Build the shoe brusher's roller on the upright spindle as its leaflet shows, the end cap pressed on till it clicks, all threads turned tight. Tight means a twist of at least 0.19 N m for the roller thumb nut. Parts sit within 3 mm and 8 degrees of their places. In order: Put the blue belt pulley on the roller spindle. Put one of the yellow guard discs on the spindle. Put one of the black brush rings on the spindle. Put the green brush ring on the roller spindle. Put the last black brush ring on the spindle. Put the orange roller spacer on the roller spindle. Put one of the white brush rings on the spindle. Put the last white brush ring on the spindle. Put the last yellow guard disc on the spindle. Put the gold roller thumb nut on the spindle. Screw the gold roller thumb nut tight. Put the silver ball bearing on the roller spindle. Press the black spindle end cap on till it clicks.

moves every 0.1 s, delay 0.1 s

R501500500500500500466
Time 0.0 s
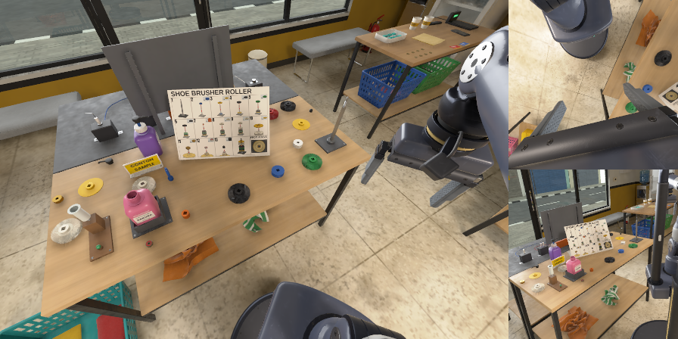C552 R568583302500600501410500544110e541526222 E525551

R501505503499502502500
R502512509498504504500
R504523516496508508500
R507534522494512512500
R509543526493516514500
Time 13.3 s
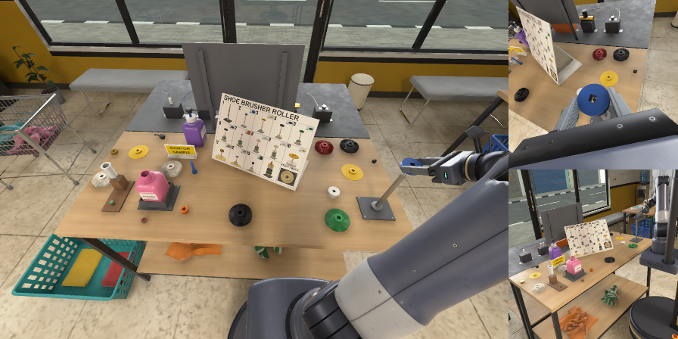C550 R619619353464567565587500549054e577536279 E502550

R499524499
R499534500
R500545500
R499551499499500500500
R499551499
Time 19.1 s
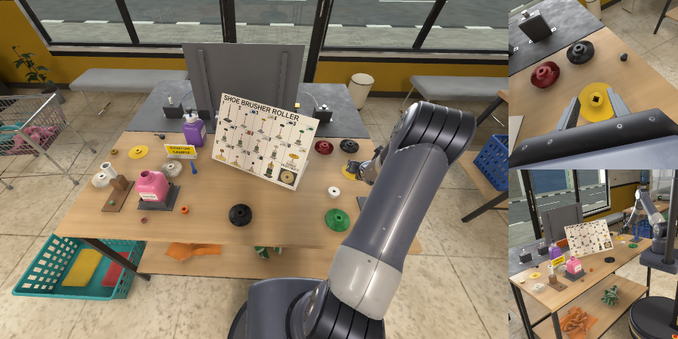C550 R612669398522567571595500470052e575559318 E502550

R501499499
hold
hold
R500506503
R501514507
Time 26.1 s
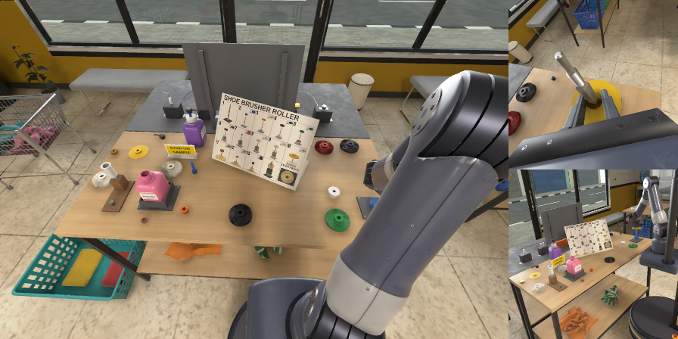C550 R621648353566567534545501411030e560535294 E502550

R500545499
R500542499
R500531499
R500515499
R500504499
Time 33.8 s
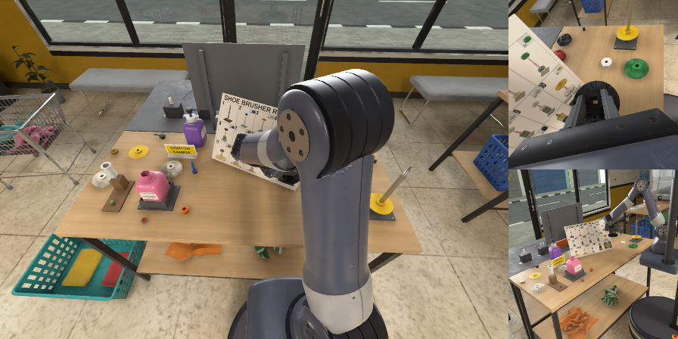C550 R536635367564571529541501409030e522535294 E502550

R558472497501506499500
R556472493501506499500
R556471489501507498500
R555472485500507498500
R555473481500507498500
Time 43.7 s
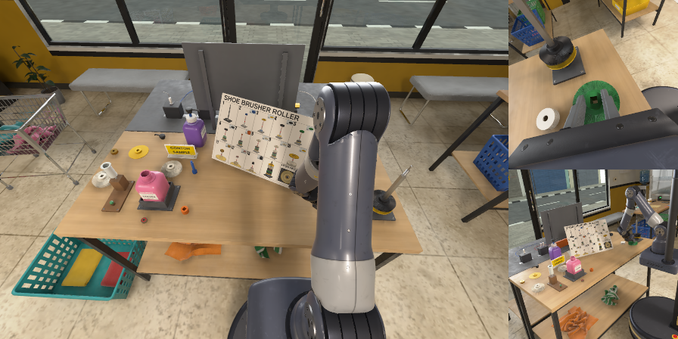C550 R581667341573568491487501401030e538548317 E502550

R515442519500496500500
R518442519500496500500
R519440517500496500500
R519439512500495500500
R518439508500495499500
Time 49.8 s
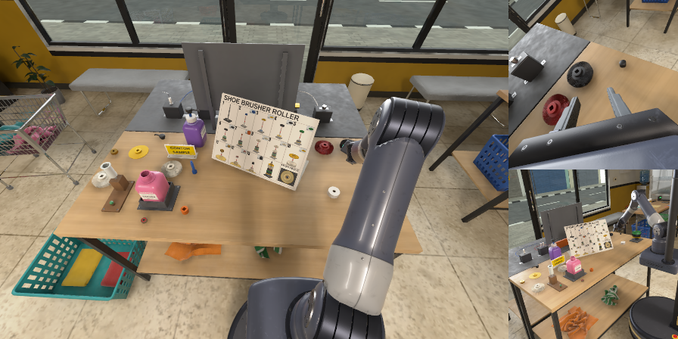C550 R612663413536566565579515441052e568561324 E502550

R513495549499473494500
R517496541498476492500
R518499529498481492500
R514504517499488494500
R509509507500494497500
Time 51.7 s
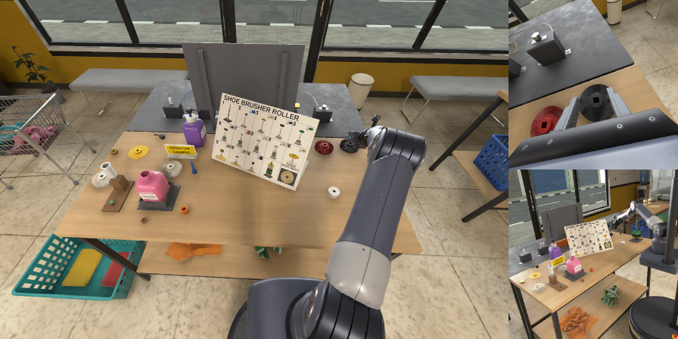C550 R620667439510567574599500487052e580585332 E502550

R500517505
R500512502
R500507500
hold
hold
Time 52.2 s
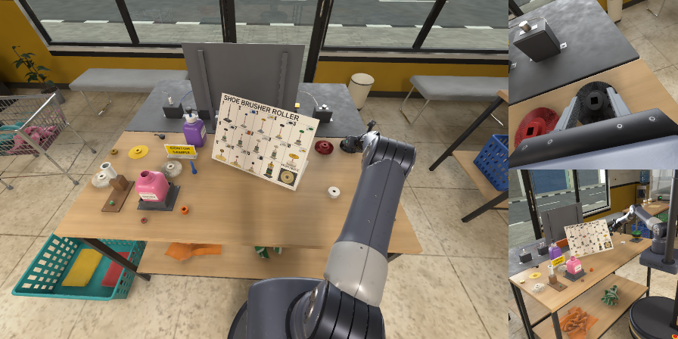C550 R620675442509567574599500487052e580593334 E502550

R500499499500500500469
hold
hold
hold
hold
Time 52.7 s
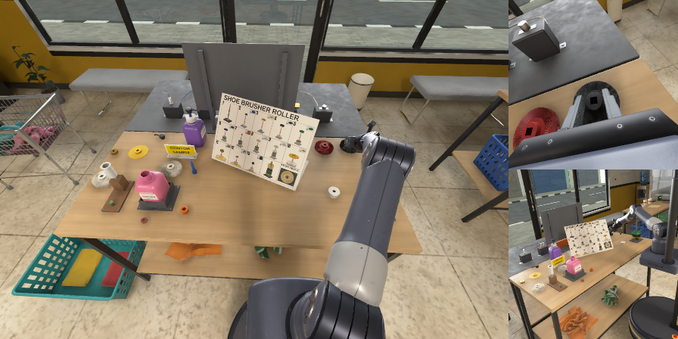C550 R621675442509567574599500487032e580593334 E502550

hold
hold
hold
R501489496
R504477492
R511465481499500500500
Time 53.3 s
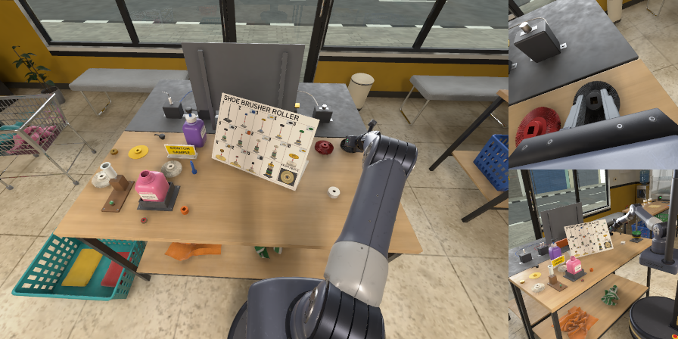C550 R621673441510567574599501487030e580591334 E502550

R516460469497499500500
R520458459497499500500
R521461453497498500500
R521463449
R519466448498498501500
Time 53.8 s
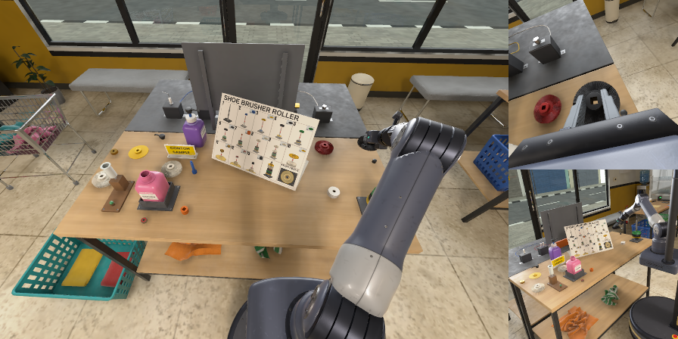C550 R630652421508570571599500489030e583570322 E502550

R518466447498498501500
R518466447498498501500
R516466447499498501500
R514466446500497501500
R512466446500497500500
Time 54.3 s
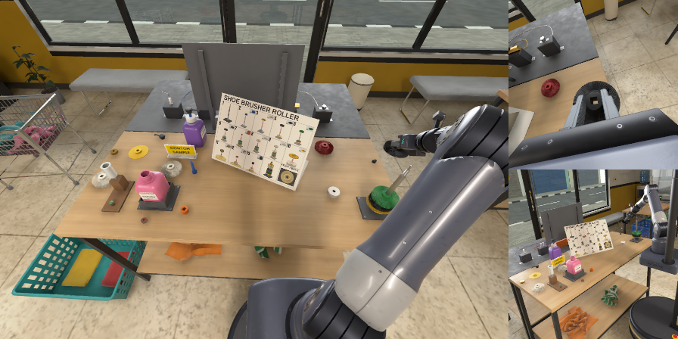C550 R639634393505571570600501492030e584552303 E502550

R510465444500497500500
R505466444500497501500
R500467444501497501500
R493468443501497500500
R486470443501496500500
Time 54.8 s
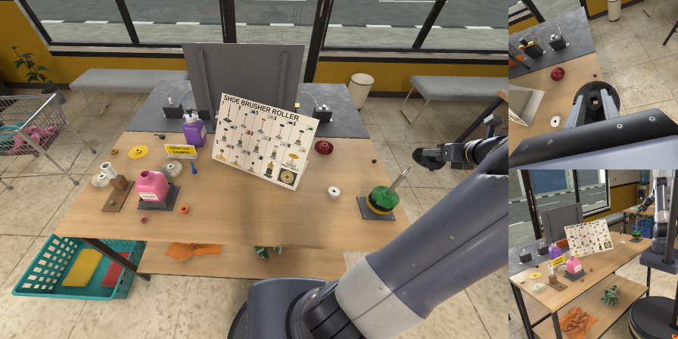C550 R642617363501570571600501497030e579538283 E502550

R478474445501496500500
R471478448502497500500
R465483454502498499500
R463488461502498499500
R470493473501498500500
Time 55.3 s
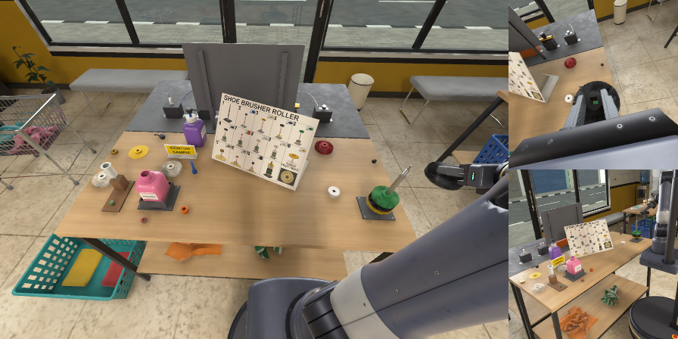C550 R627605336499568574600500502030e561528266 E502550

R480497484
R490499493500499500500
hold
hold
hold
R500500500
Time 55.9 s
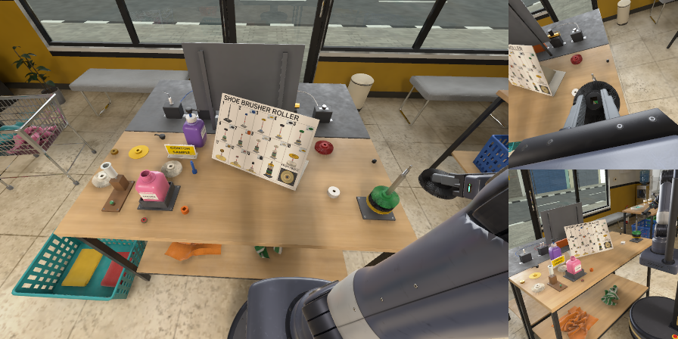C550 R620603330498567574600499504030e551526261 E502550

hold
R501501500
hold
hold
hold
R499501508
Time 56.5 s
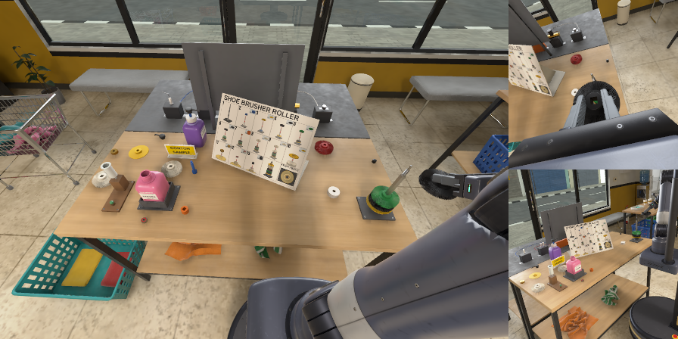C550 R620604330498567574600499504030e552526261 E502550

R499503517
R499505527
R498506532
R498506535
R498505535501499500500
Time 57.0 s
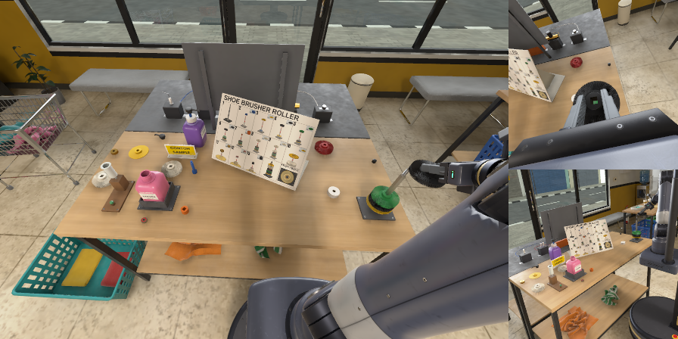C550 R620606343497567574600500504030e555526265 E502550

R499504528
R499504520
R499506510
R500508503
R500511500
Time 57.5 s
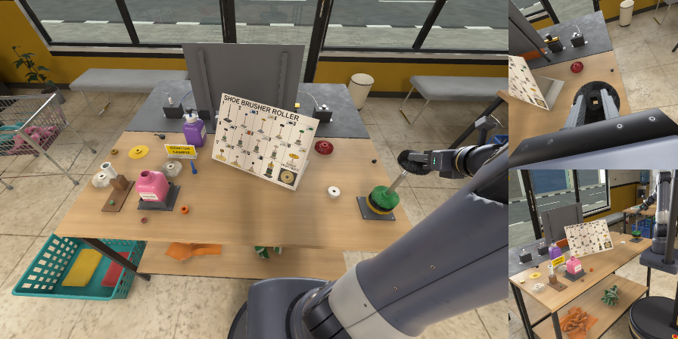C550 R620610354497567574600500505030e560528270 E502550

R500514500
R499517499
R499519499
R500521499
R500523500
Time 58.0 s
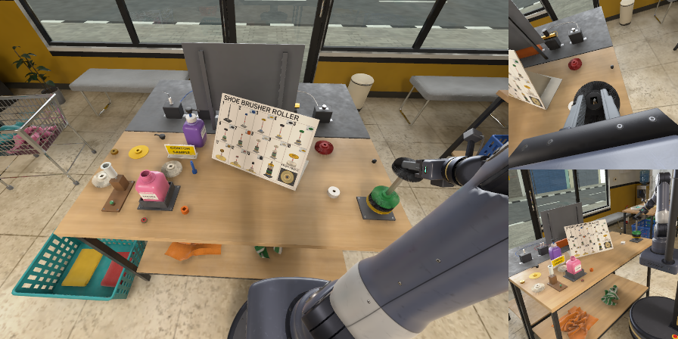C550 R620619354497567575600499505030e564530273 E502550

R500529500
R500534500
R500536499
R499536499
R500535500
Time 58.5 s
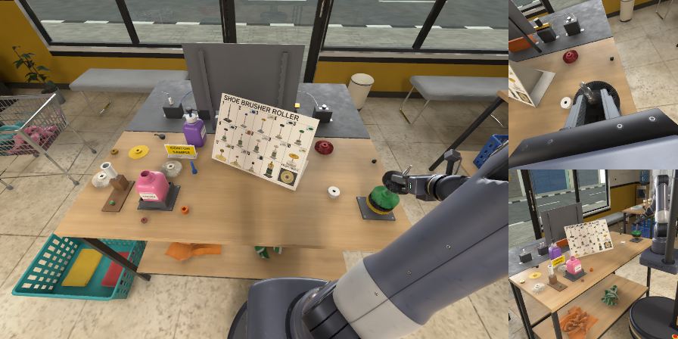C550 R620636354497566575600500505030e573534279 E502550

R499534500
R500525499
R500513499
hold
R499501500
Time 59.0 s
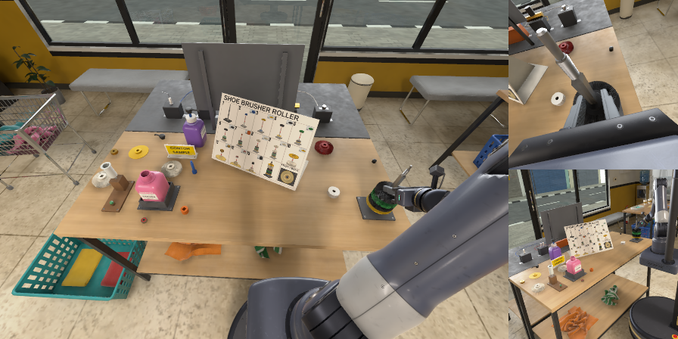C550 R620649354497566575600500505030e582540285 E502550

hold
hold
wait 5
R500499499500500500516
hold
hold
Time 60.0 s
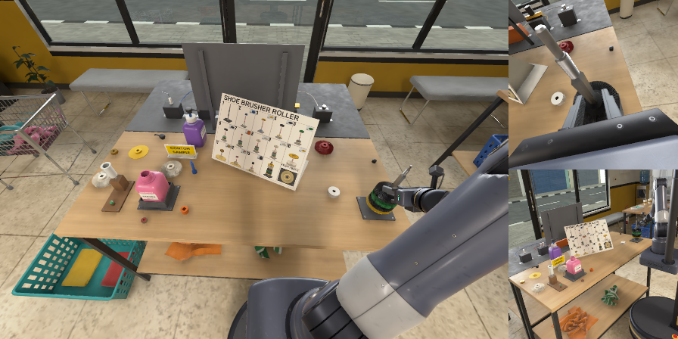C550 R620649354497566575600500505038e582541285 E502550

R499499500
R499495496
R498488489
R492482483500499500500
R482481480501497500500
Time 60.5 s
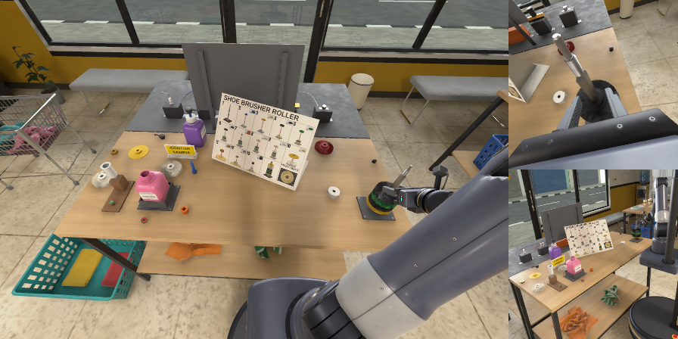C550 R619646351497566575600500505046e580539283 E502550

R467485483501495500500
R452491490501493501500
R441498497500490501500
R436504502500488500500
R435508506501487500500
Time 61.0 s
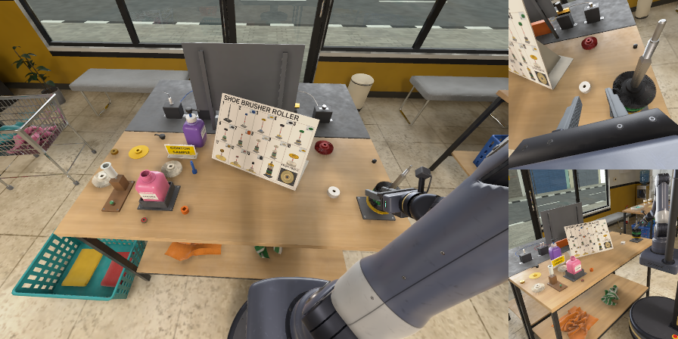C550 R596641346487566574598500518046e568532276 E502550

R435510509501486501500
R435511511500485501500
R436512511500484500500
R435513511500482500500
R435513511500482501500
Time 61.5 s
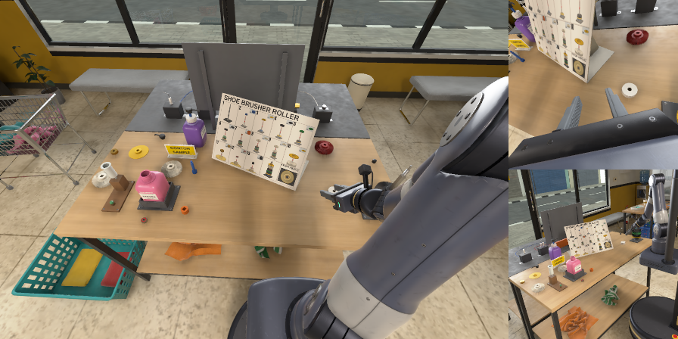C550 R561647351467565568590499544046e560531283 E502550

R434513511500482501500
R435513509500482500500
R435513507500481500500
R434513504500481501500
R435512502500481501500
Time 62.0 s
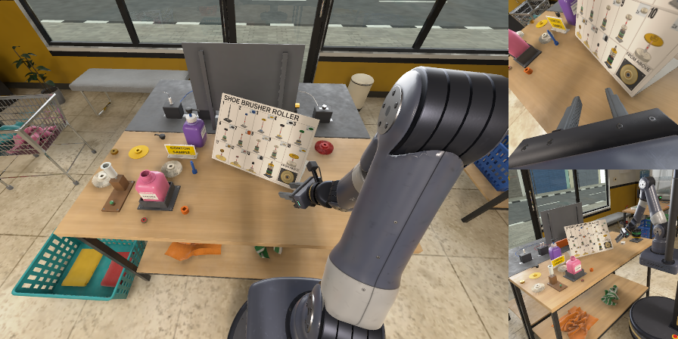C550 R525654356446566553570500571046e551535297 E502550

R435511501500482501500
R434511499500482500500
R434510497500483500500
R435508496500483501500
R434506495500483501500
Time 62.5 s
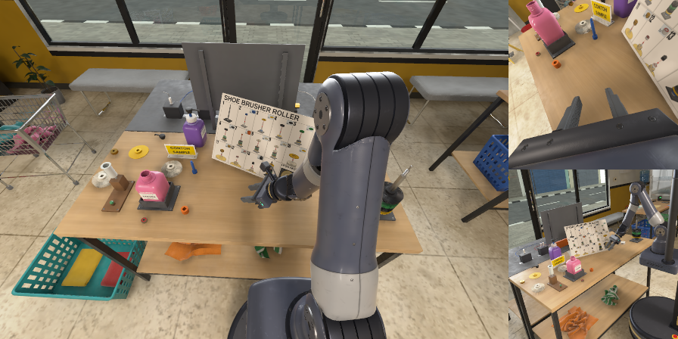C550 R489660356432566533543500590046e534541309 E502550

R435504494499484501500
R435502493500485500500
R436501493500486500500
R435500493500487500500
R441502495501489500500
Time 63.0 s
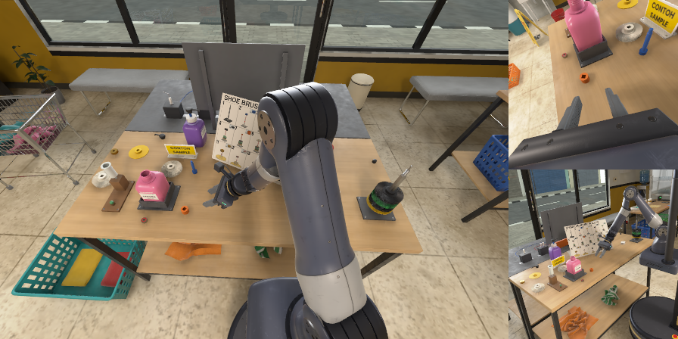C550 R454662353426566512516501599046e515547311 E502550

R451506496501491500500
R466510497501494500500
R481514499
R493512500
R498505500500500500500
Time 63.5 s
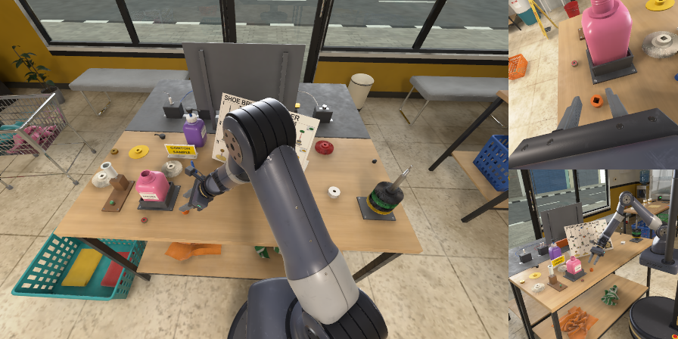C550 R434667351425567504505500600046e502555313 E502550

hold
R501499500
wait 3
R502499499
R502499498
hold
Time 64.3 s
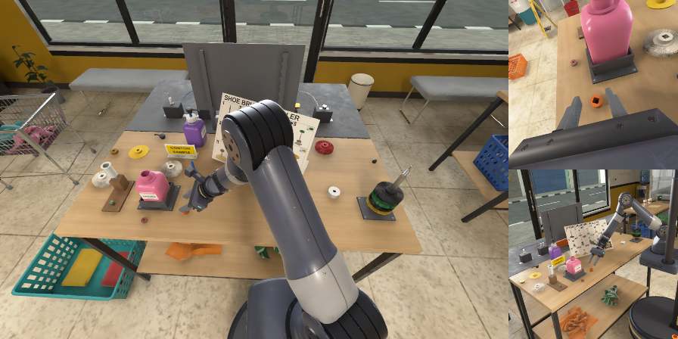C550 R434668351426567504505500600046e501556314 E502550

hold
hold
R498508500
R494517500
R494522500
R496521500
